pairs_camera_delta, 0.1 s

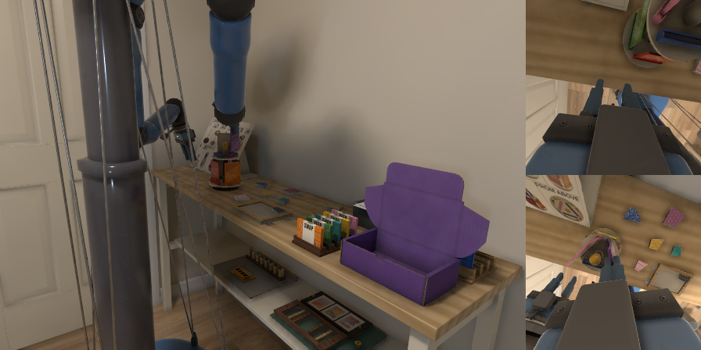R -117 -186 1445, 8 90 42, 90 11 -42, 3. L -310 -75 1486, 22 89 40, 59 21 -78, 36. Base. Camera 1253, 2 -97 -23

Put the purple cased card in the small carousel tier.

R: position x=-10 y=-1 z=+8 rotation rx=+0.2 ry=-1.3 rz=+0.1 grip=-2 | L: position x=+0 y=+0 z=+0 | base forward=+0 left=+0 turn_left=+0.0
